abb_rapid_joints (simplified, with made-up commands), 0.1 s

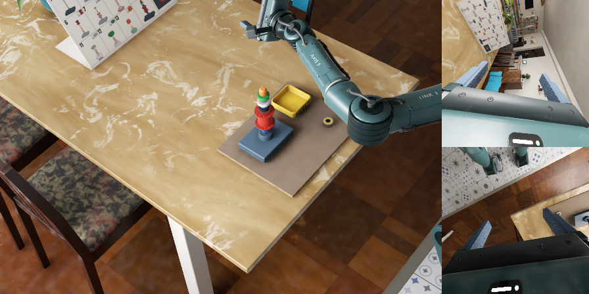R joints 95 7 -77 113 100 -101 108, 286 40 364, 0 0 -100, 0 100 0, 110. L joints 97 74 -99 91 30 -15 -51, 654 435 454, 99 -7 -15, 10 -41 91, 110. Torso joints 466. Camera -449 1240 1573, 54 -32 -78, -60 -79 -9
T_ROB_R: MoveAbsJ [95.1,6.8,-76.7,113.3,100.3,-100.6,108.2], v10, fine, tool0;
T_ROB_R: g_MoveTo 110.0;
T_ROB_L: MoveAbsJ [97.4,73.5,-98.7,91.0,30.3,-14.7,-50.8], v10, fine, tool0;
T_ROB_L: g_MoveTo 110.0;
Set_torso [466.3];

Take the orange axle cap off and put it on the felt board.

T_ROB_R: MoveAbsJ [95.2,6.8,-76.6,113.3,100.5,-100.7,108.1], v10, fine, tool0;
T_ROB_L: MoveAbsJ [99.4,74.3,-95.0,90.1,38.8,-31.4,-60.7], v400, fine, tool0;
Set_torso [464.9];
